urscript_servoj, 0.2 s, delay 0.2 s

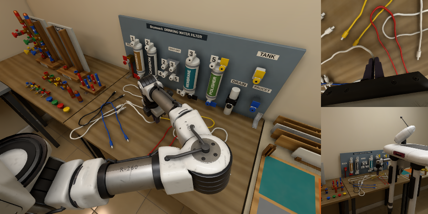R joints 60 99 -96 122 89 -79 80, 674 -4 95, 9 -4 -99, -31 -95 1, 5. Torso joints 663. Base. Camera 294 -296 684, 57 39 -72, 54 -84 -4
servoj([1.0397, 1.7336, -1.6815, 2.1228, 1.5495, -1.3821, 1.3954])
rq_move(245)
set_torso([0.663])
set_base([0.000, 0.000, 0.0000])

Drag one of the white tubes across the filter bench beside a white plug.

servoj([1.2730, 1.6721, -1.8350, 2.1745, 1.3998, -1.2708, 1.2375])
rq_move(255)
set_torso([0.662])
set_base([0.000, 0.000, 0.0004])
